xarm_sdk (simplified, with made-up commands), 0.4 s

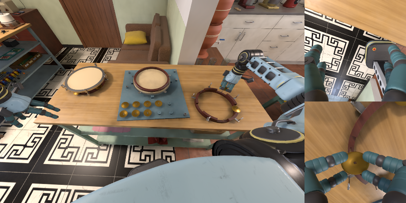R 414 -602 56, 0 1 -100, -65 76 1, 21, tips 19 -18 111, 19 19 111, -19 19 110, -19 -21 109. L 461 386 153, 0 0 -100, 0 -100 0, 112, tips 19 66 131, 19 -66 131, -19 -66 131, -19 66 131. Base. Head -18 54. Camera 122 -23 550, 55 -17 -82, -30 -95 0
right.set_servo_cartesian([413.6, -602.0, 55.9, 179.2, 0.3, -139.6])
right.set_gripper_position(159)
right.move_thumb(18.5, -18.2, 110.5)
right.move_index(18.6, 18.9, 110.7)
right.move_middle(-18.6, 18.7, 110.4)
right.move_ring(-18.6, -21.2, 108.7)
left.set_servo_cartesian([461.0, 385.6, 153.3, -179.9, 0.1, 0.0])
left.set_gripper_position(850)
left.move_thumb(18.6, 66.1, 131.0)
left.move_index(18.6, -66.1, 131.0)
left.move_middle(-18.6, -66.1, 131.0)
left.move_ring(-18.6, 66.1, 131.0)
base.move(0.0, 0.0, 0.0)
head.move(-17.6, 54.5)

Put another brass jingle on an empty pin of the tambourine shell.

right.set_servo_cartesian([413.8, -617.4, 40.3, 180.0, -0.2, -145.7])
right.set_gripper_position(48)
right.move_thumb(18.5, -12.1, 106.3)
right.move_index(18.6, 10.9, 105.6)
right.move_middle(-18.6, 12.5, 106.8)
right.move_ring(-18.6, -16.4, 106.7)
left.set_servo_cartesian([460.9, 385.8, 153.2, -179.9, 0.1, 0.0])
base.move(-0.3, -0.1, 0.0)
